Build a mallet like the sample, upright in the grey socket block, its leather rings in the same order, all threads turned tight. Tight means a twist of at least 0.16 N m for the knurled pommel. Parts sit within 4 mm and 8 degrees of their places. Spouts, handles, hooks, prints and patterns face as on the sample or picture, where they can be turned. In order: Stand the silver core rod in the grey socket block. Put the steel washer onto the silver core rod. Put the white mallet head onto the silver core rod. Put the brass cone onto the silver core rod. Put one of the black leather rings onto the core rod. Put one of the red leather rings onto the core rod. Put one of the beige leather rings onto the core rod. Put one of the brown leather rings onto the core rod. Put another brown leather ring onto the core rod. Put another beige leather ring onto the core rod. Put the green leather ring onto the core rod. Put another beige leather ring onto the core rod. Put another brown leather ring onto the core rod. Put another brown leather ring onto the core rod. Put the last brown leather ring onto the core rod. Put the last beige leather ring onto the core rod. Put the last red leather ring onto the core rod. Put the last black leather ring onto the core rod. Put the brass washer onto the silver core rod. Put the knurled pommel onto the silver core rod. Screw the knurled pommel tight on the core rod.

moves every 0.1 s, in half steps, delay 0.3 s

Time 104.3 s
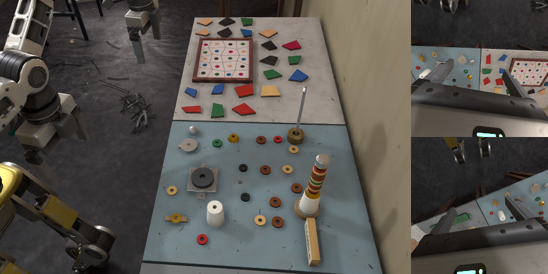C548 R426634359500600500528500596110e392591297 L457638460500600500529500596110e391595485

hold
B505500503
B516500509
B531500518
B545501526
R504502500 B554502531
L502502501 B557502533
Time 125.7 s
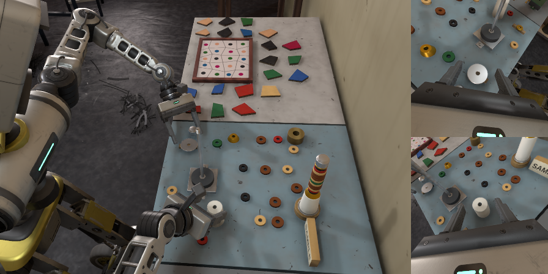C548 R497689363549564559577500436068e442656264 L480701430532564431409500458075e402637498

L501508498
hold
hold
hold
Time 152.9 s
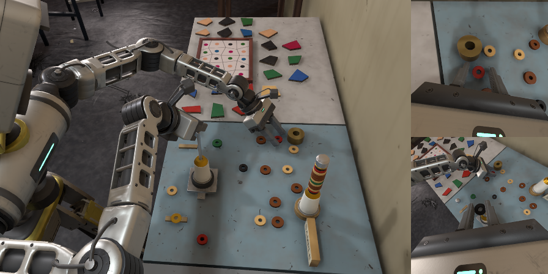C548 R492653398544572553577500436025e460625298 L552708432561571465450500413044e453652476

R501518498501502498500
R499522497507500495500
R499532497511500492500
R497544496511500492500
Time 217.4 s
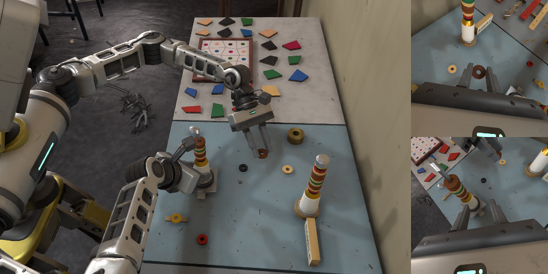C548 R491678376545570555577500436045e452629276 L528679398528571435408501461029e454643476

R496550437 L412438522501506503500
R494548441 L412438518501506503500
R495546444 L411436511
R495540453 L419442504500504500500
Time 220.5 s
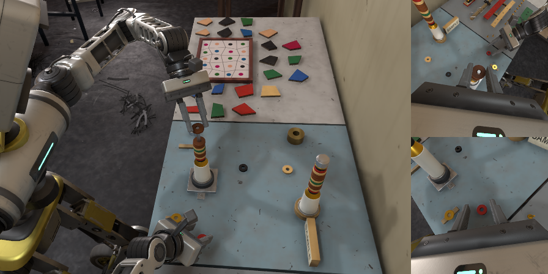C548 R490700351545571555577500436045e437641257 L491654395523574437406500467029e440633487

L498522504488500496500
L498526504487500495500
L499524502488500496500
L499520502
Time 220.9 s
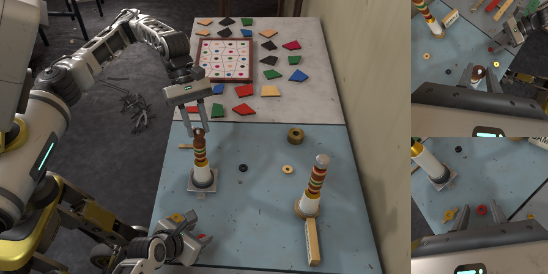C548 R490700351545571555577501436045e437641257 L491658394522576439406501467029e441634486

L500514500
hold
hold
hold
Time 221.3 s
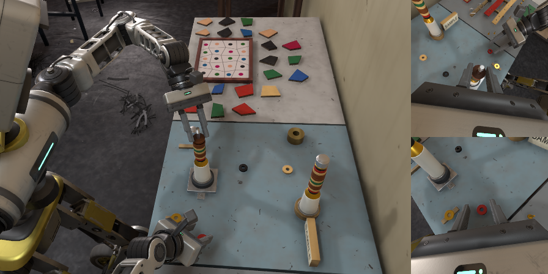C548 R490700351545571555577500436045e437641257 L491663395524571434406500467029e437637489

L500502500500500500517
hold
hold
hold
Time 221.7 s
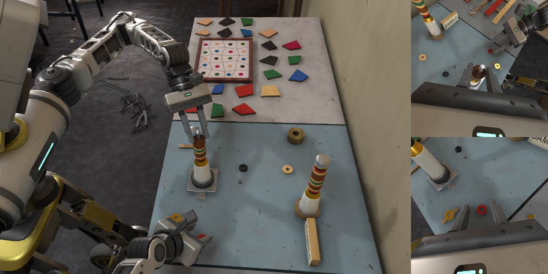C548 R490700351545571555577500436045e437641257 L491663395524571434406500467039e437637489

L500498504
L496496512
L497496528
L499496549
L522508558
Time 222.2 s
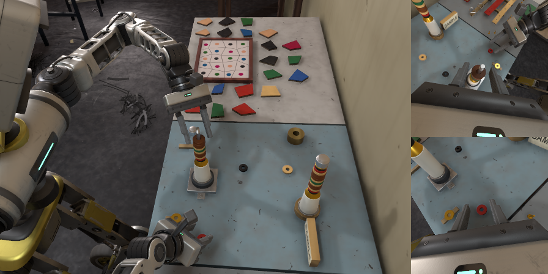C548 R490700351545571555577501436045e437641257 L491663395524571434406500467046e436637489

L553526550500498500500
L577542535500496500500
L587548523500496500500
L588548512500496500500e551508475
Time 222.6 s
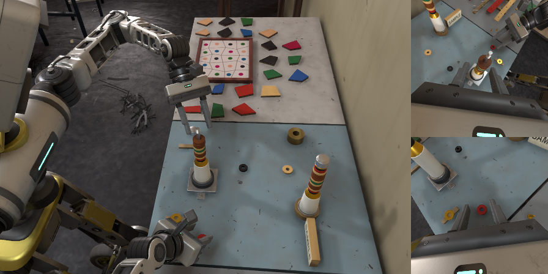C548 R490700351545570555577500436045e437641257 L492663404524571434406501467046e430637492

L589548506500494500500
L590546499
L589548494500494500500
L589548489501494498500
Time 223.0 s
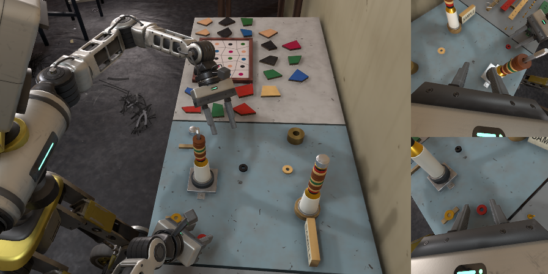C548 R490700351545571555577500436045e437641257 L510673410525571434407500464046e438640488

L590548488501494498500
L587548484500494500500
L585548479500494500500
L576548479501496498500
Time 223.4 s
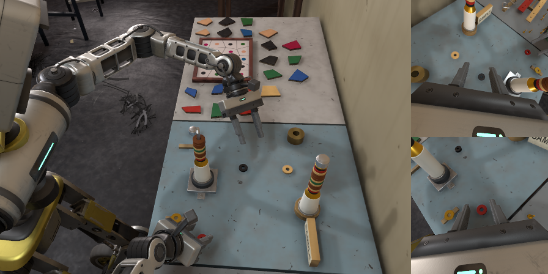C548 R490700351545571555577500436045e437641257 L529683409527571435408500461046e450644479

L562542480
L542534484
L524524488
L513516493
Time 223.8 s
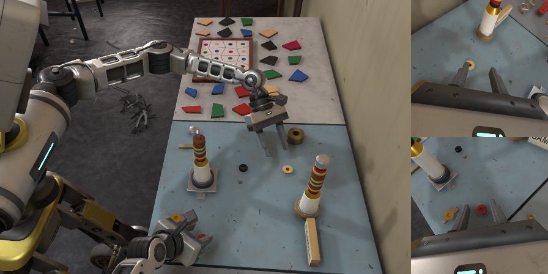C548 R490700351545571555577500436045e437641257 L547694405529571436409500458046e463650464

L505506498500498500500
hold
hold
L500500500
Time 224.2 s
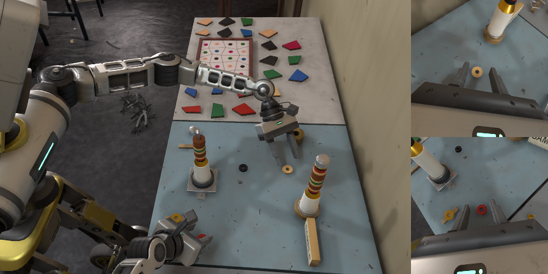C548 R490700351545571555577500436045e437641257 L553700403530571436409500458046e467653456

L501504498
L501512498
L502524496
L504534493
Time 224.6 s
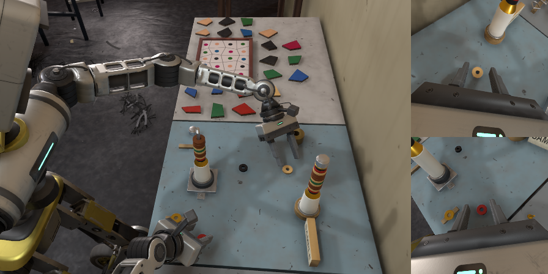C548 R490700351545571555577501436045e437641257 L553700403530571436410500457046e467653456

L502534492
L501526494
L502512496
hold
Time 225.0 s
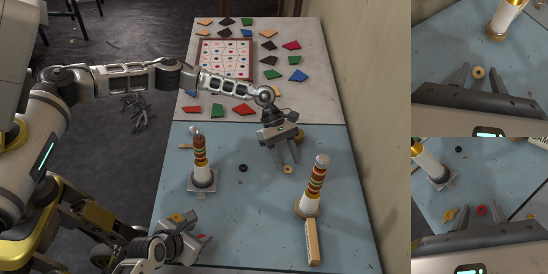C548 R490700351545571555577501436045e437641257 L554707402530571436410500457046e468656453

hold
L499500502500500500460
L499500502500500500460
L500502500500500500460
hold
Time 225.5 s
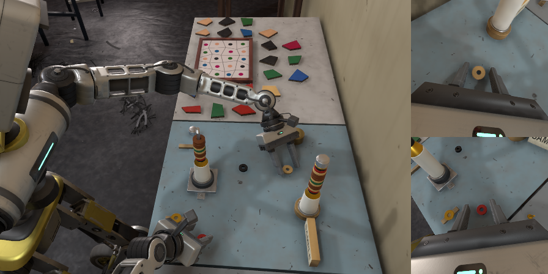C548 R490700351545571555577500436045e437641257 L554708401530571436410500457046e468657452

L500498500
L497488501
L493472501
L476450503
L455434504500502500500
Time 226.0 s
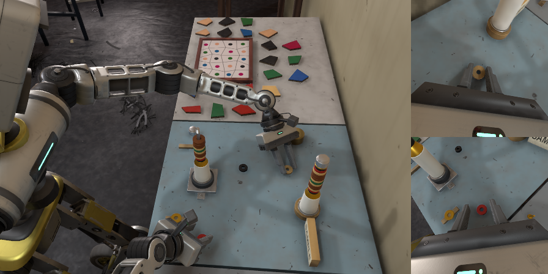C548 R490700351545571555577501436045e437641257 L554708401530571436410500457027e468656452

L438428506e464458574
L429428506500504500500e459454571
L422430507499506502500
L419432508499506502500
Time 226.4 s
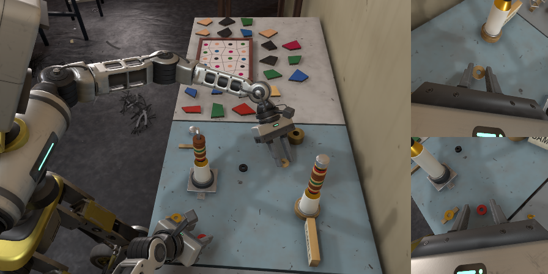C548 R490700351545571555577501436045e437641257 L549699402530571436410500457027e465652461

L419436508
L419436505500504500500
L417436504500506500500
L417438504499506502500
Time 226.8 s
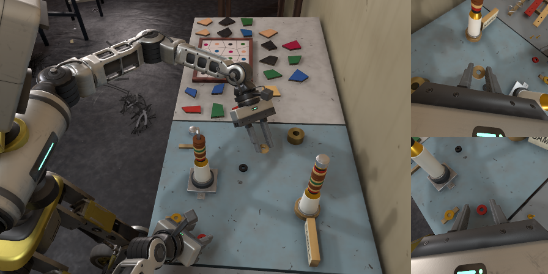C548 R490700351545570555577501436045e437641257 L533683403529571435408500460027e455643475

L417438504499506502500
L417438504
L417440500500506500500
L419442496
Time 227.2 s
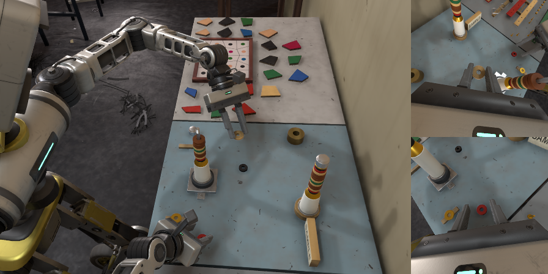C548 R490700351545570555577501436045e437641257 L515670405527571435407501462027e443638485

L430448491
L446456488499502502500
L468472484
L486486484
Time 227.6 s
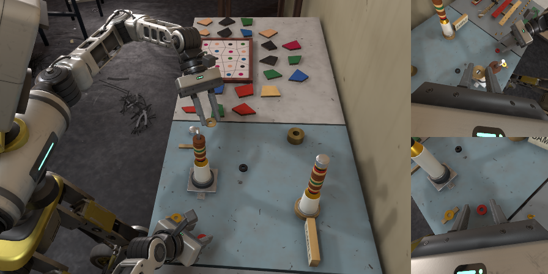C548 R490700351545570555577501436045e437641257 L497657405525571434406501465027e433636491

L497494489
hold
hold
hold
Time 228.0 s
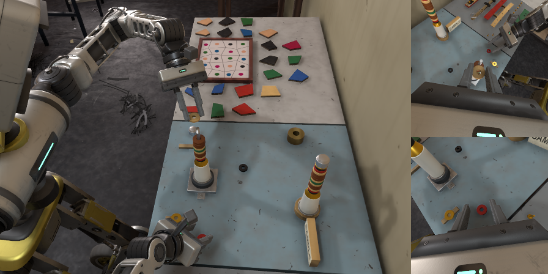C548 R490700351545571555577501436045e437641257 L489651402524571434406500466027e432634491

L504500493
L506502485
L508502475
L510502471
L507502477e520490488
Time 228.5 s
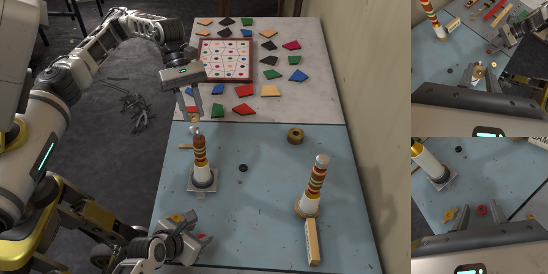C548 R490700351545571555577500436045e437641257 L489650401524571433406500466027e433634491

L506502485
L502506492
L501512498
hold
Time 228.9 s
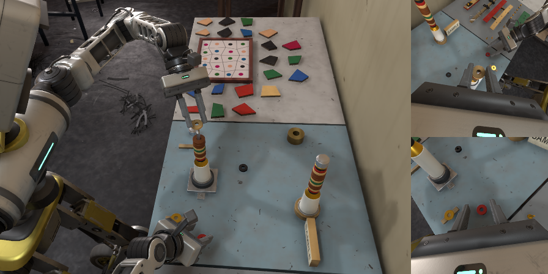C548 R490700351545571555577500436045e437641257 L491651395524571434406500466027e438633488

hold
hold
R500504500 L501508498510500503500
R502510501 L502516496518500505500
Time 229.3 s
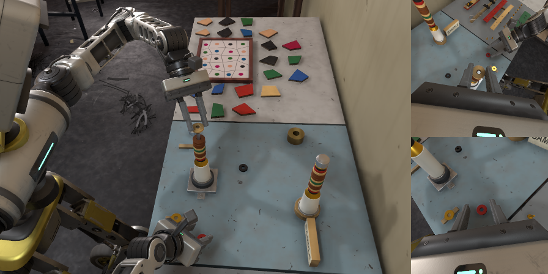C548 R490700351545571555577500436045e437641257 L491652394524571433406500466027e438633488

R504520502 L503518495513500505500
R503528504 L502518496507500504500
R503528504498500499500 L500520500498500499500
R503524504 L499518502491500495500
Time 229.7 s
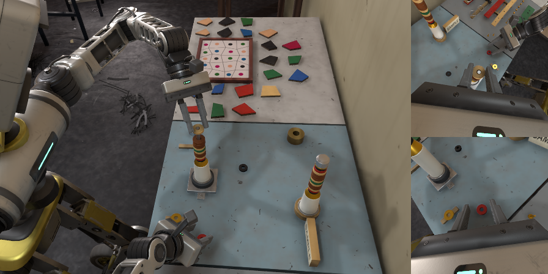C548 R490701351545571555577500436045e438642257 L491654394522575438406500466027e441632486

R503516504 L497518505487500495500
R504510502 L498518504487500495500
L499516502
L500512500
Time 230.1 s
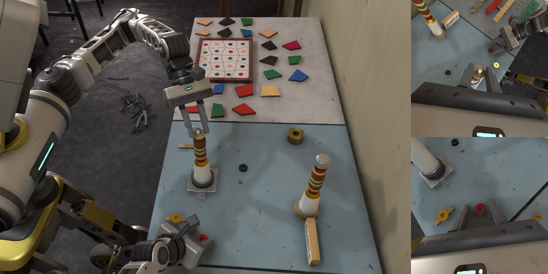C548 R491707352545571554577500436045e439646259 L491658394523575438406500466027e440634487

hold
hold
R500500500500500500460 L499502502500500500516
R500500500500500500460
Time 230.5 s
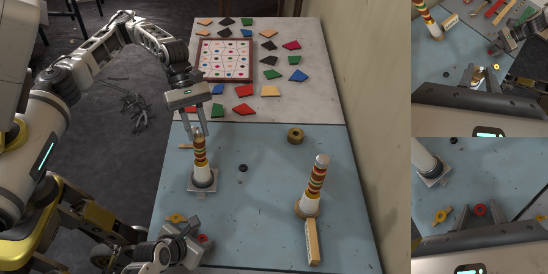C548 R491708352545571554577500436045e439647259 L491661394524571434406500466027e437636489

R500500500500500500474
hold
R500498500
R500486504 L499498506
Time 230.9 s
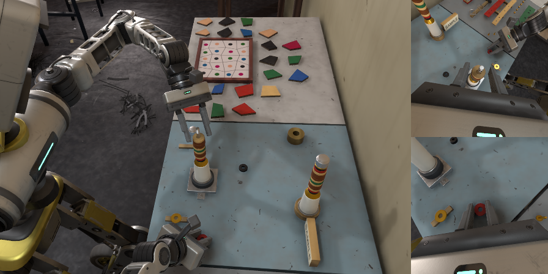C548 R491708352545571554577500436025e439647259 L491662395524571434406500466043e437636489

R500470509 L496496516
R502446526e517464511 L494498537
R508426542e531450527 L499508554
R506416557 L523534557
R503414564 L543558547
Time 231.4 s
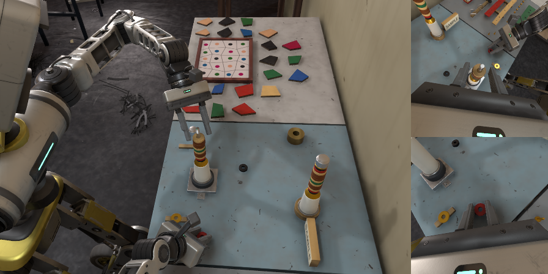C548 R491704353545571554577500436025e440643260 L490661397524571434406500466043e433636491

R500414565 L557570534
R497414566 L561572520
R493414566e527446552 L564574511e539510482
R489414564e522440554 L564574502
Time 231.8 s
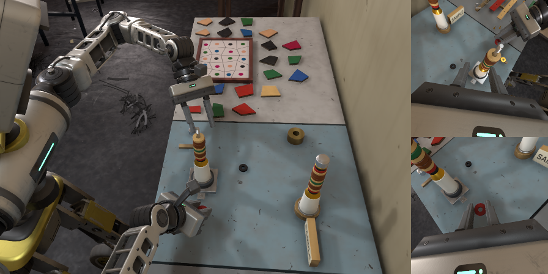C548 R492688364545571554577500436025e446635266 L495668407524571434406500466043e429638492

R484414562 L564570493
R481416558 L561570486
R482424552 L550562485
R488438545 L537550485
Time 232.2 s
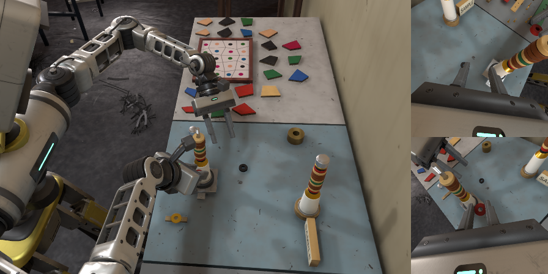C548 R490669378545571554577500436025e452624278 L509683410524571433406500467043e437641489

R496460534 L522534489
R504480522 L510522494
R505494512 L504512497
L501504498
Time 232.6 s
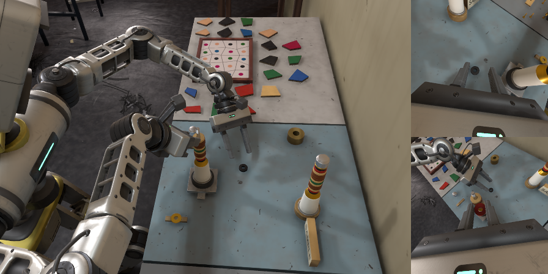C548 R487653390545571554577500436025e454614288 L519697407524571433406500467043e446646482

R500500500
hold
hold
hold
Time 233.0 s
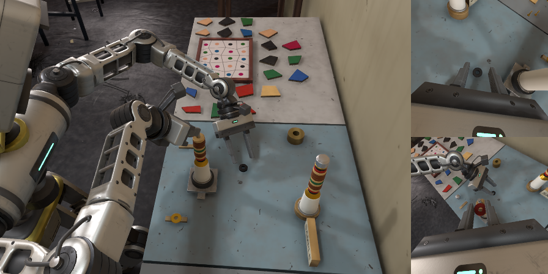C548 R487650393545571554577500436025e455613291 L521700406524571433406500466043e448648481

R504500505
R510502512
R515502519
R520500522
R515500519
R510502512
